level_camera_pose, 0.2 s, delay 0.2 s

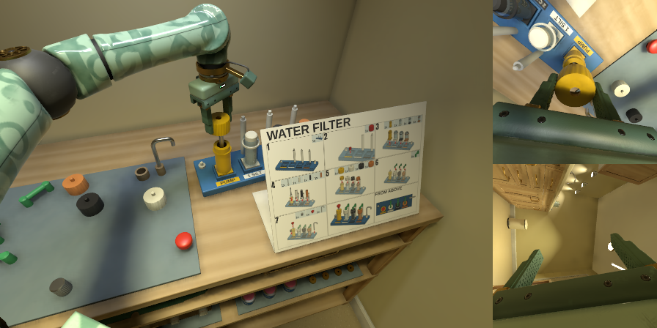R 113 682 -375, -77 -29 -57, 45 -88 -16, 110. L -70 352 498, 0 100 0, -64 0 -77, 55. Base. Camera 1426, 0 71 71, 100 0 0
R528670156423471443545412484110 L483588375500600500436500423055 B500500500

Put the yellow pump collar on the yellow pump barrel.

L483595375500600500436501423046
